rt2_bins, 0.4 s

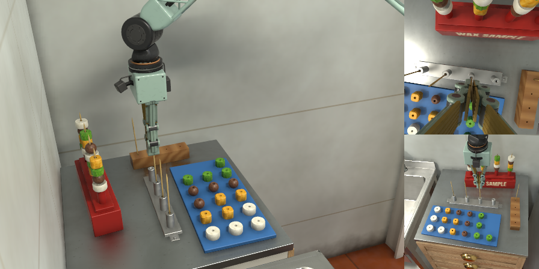R 518 753 1070, 0 1 -100, 100 0 0, 2. Camera -581 931 1689, 85 -25 -47, -30 -95 -3

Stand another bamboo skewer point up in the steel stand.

0 127 128 101 128 128 128 255
